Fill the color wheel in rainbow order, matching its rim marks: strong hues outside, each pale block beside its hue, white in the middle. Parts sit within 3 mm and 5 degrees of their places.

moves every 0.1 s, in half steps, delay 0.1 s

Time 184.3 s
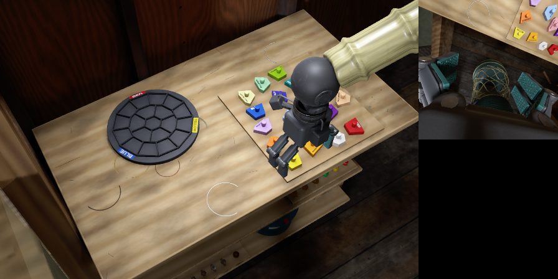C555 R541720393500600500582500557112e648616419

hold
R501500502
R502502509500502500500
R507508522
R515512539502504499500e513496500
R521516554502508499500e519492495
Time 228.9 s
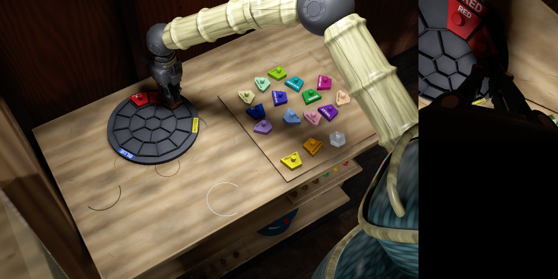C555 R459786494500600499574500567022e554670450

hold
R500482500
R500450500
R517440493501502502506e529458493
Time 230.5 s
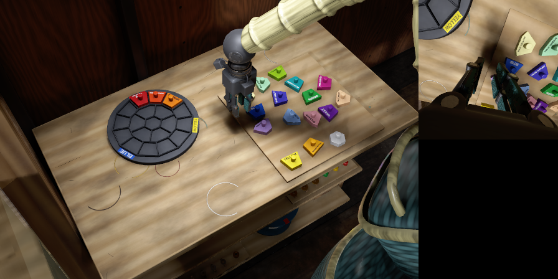C555 R516773470500600500585500553028e597633438

R595500459499510498500e561466472
R596502460499510498500e559468470
R596502460499508498500e557470467
R595502459499508498500e556472465
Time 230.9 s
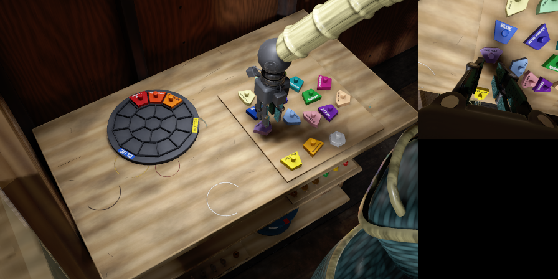C555 R537774461499600500588501547028e611626432

R595504459499508498500e554474466
R590506462501508497500e548476468
R581508466502510499500e538480470
R565510471500508500500e527484475
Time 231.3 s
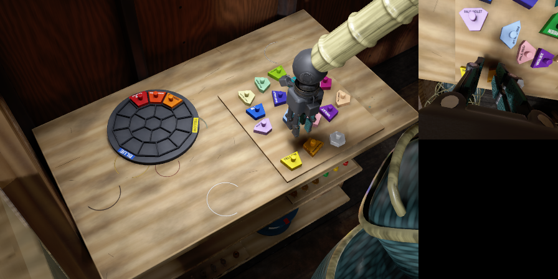C555 R557775453499600500591500540028e622621424

R547510481499506498500e516490485
R528508488
hold
R502500499
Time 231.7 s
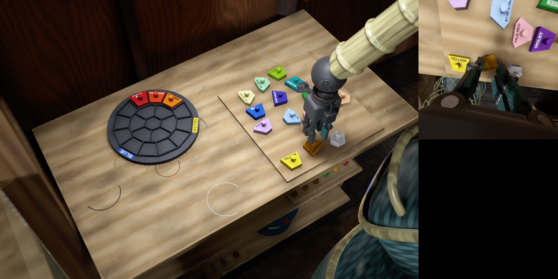C555 R564777450500600500592500538028e625619422

hold
hold
R500522500
R500542500
R500546500
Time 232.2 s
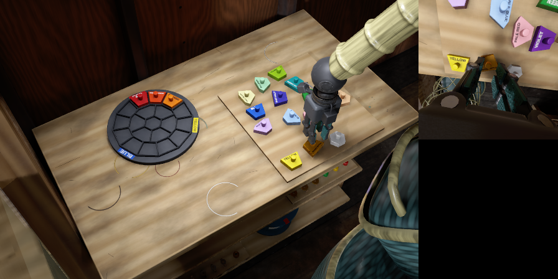C555 R564780450500600500592500538028e620621425

R500536500
R502524499
R500514500
R500506500
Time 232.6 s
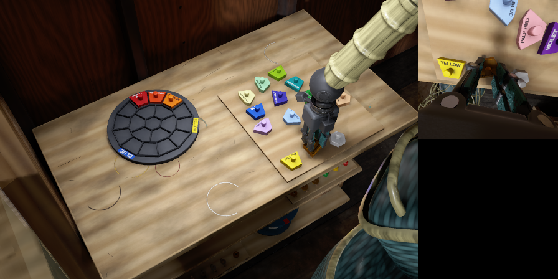C555 R564788450500600500593500538028e613623428

hold
hold
R499500498500500500472
hold
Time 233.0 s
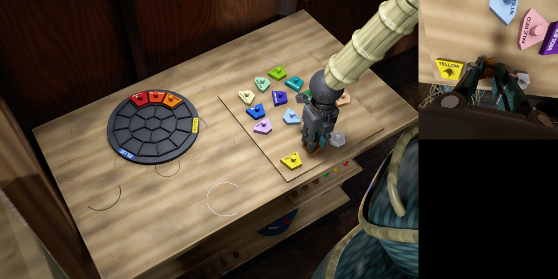C555 R564788450500600500592500538028e613623428

hold
hold
R500478500e529494490
R500438500e568480469
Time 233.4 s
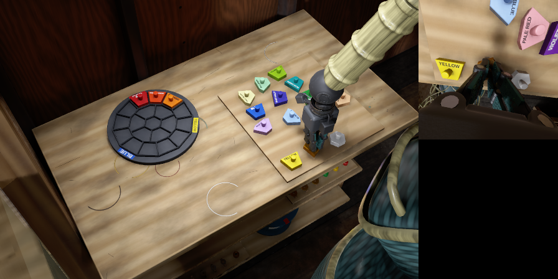C555 R564788450500600500592500538010e615623427

R483424507500494500500e569482471
R451444516500480500500e533502500
R421470529499470498500e497520528
R406482536500468500500e474528541
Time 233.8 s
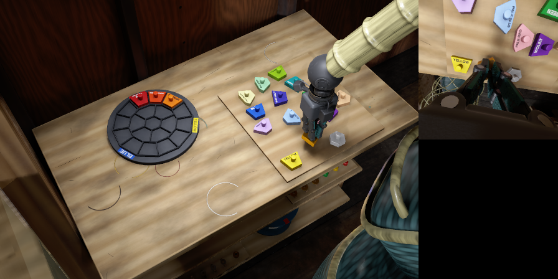C555 R557774453500600500588500547010e623622426

R405488534501468502500e465532545
R402490533499468503500
R399494536498468501500
R399496536500466500500
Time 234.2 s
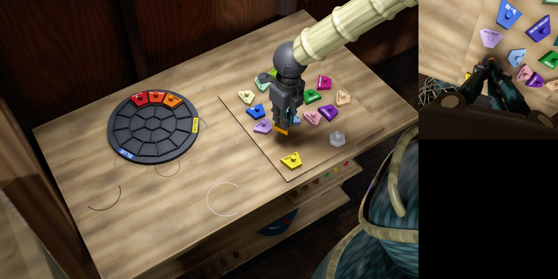C555 R536772461500600500574500567010e614629436

R399498533501466502500e447540540
R401498535501468502500e447542540
R402500536501468502500e443544538
R401502535501468502500
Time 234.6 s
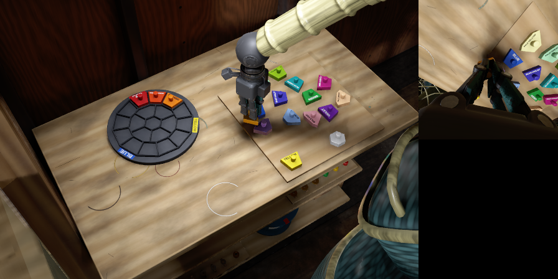C555 R514771468501600500555500584010e601638444

R401504535501468502500
R401506535501468502500
R401508535499468503500e438554529
R401508535499468503500e437558528
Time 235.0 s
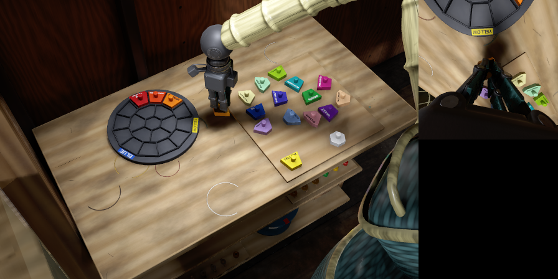C555 R492772476501600500533500594010e586649450

R407510533501468502500e437556520
R414512530501468502500
R430512525501472502500
R452512518501478502500
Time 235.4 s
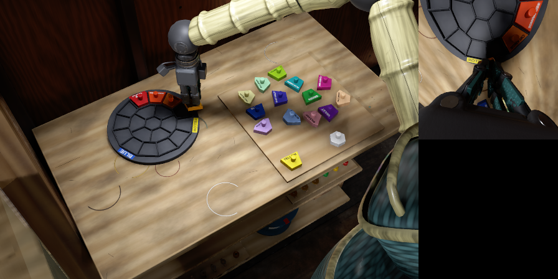C555 R472774483501600499509501600010e573661454

R472510509502486503500
R488504503501494502500
hold
hold
